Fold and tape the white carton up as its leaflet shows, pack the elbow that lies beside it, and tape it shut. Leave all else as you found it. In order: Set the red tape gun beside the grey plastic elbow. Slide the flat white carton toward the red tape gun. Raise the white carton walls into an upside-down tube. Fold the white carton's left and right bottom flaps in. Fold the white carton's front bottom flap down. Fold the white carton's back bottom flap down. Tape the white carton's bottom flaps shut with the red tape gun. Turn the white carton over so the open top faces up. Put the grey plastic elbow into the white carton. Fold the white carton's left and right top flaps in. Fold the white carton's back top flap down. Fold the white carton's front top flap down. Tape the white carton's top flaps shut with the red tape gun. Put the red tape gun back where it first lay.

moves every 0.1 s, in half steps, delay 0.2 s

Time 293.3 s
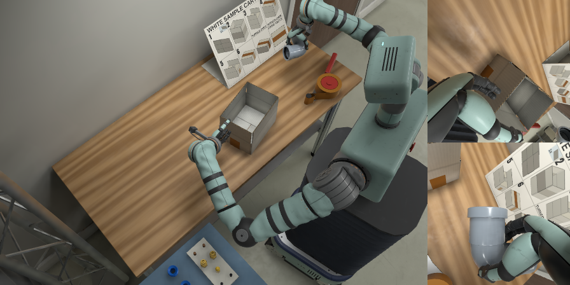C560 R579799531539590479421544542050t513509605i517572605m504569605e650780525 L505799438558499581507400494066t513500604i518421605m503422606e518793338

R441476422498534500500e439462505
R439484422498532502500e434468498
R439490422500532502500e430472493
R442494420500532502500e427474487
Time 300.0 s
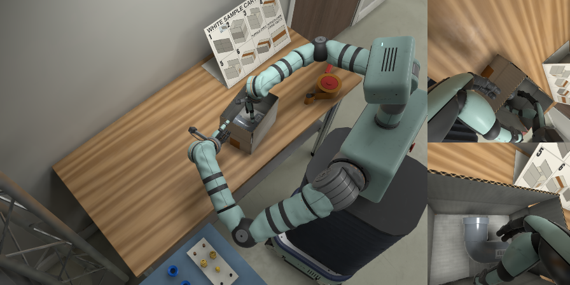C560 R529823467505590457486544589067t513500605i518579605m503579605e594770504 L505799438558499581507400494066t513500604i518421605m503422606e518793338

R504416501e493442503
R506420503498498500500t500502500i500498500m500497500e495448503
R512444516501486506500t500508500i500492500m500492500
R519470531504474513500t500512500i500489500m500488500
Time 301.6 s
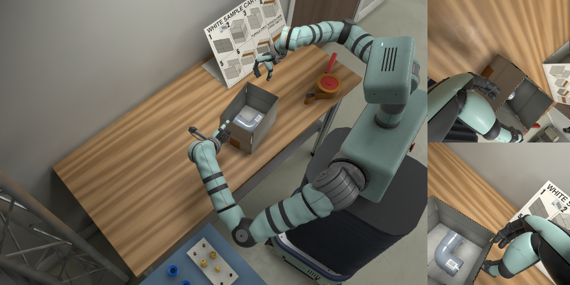C560 R541790490502594467422522559033t513517604i518563605m503562605e621770523 L505799438558499581507400494066t513500604i518421605m503422606e518793338

R525484536504466515500e540530500
R523484536504466515500e535530497 L504496501502502502500t500497500i500504500m500502499
R523484536503468517500e533526499 L505492509508508511500t500491500i500510500m500508499
R523484536505468517500e529522498 L507488517515512521500t500487500i500513500m500512500
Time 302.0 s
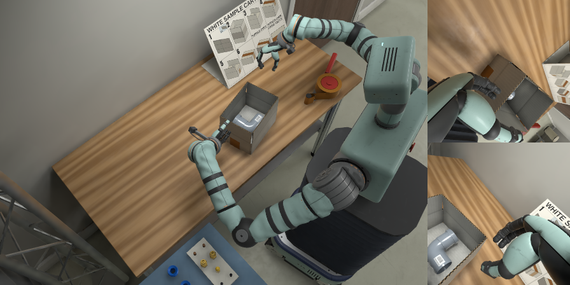C560 R545787498498595470408510537035t513516604i518563605m503563605e631776525 L505799438558499581507400494066t513500604i518421605m503422606e518793338

R522482538506466515500e523518497 L509486520518514525500t500488500i500511500m500512500
R522482538504466515500 L511486520518516527500t500496500i500503500m500501500
R523484536504468515500 L511486520518516527500t501485498i500510499m500504499
R523484536506468515500 L509484520518516527500t500498500i500502500m500503500
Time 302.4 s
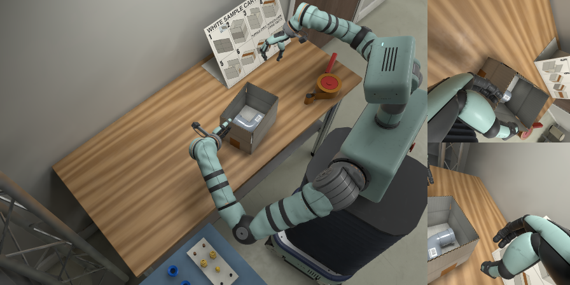C560 R550783507494596472401497513035t513516604i518563605m503563605e638781524 L506797441565500576519403484042t513488604i518434605m503433605e519796341

R523482534505466517500 L509484520518516527500t500493499i500506500m500505500
R523482536503466517500 L509484520518516525500t499504501i500497501m500502501
R523484536504468515500 L511484520518516525500e507516531
R523484536506468515500 L511486518518516527500i500497500
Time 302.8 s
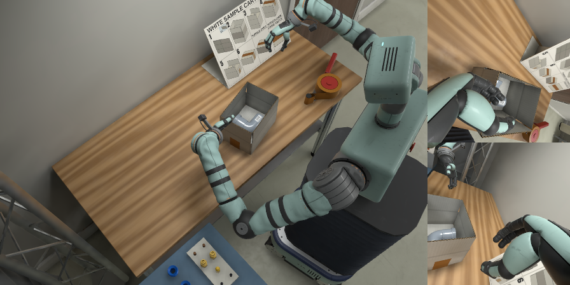C560 R554780515489596473402485487035t513516604i518563605m503563605e642783524 L508794445573505568536412468030t513481604i518439605m503437605e519798346

R523482536506466515500 L511484518520516527500t500502500
R523482536506466515500 L509484520520516525500
R523482536506468515500e481486503 L509484520518516525500
R523482536504468515500 L509484520518516527500
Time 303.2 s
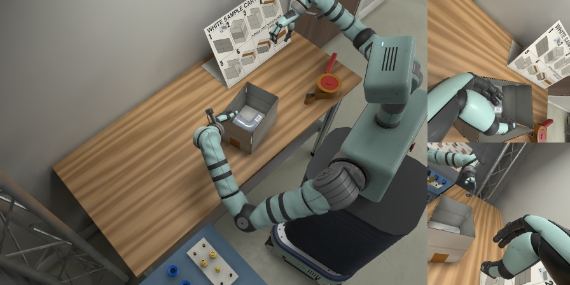C560 R559777524484595473411474462035t513516604i518563605m503563605e642782524 L510792450580512559547427451034t512484605i518437605m503437606e521801352

R521484536504468515500 L511484518518516527500
R521484536506468515500 L511484518518516525500
R523482536506466515500 L511484518518516525500
R521484534506470513500 L511484518518516527500e509506536
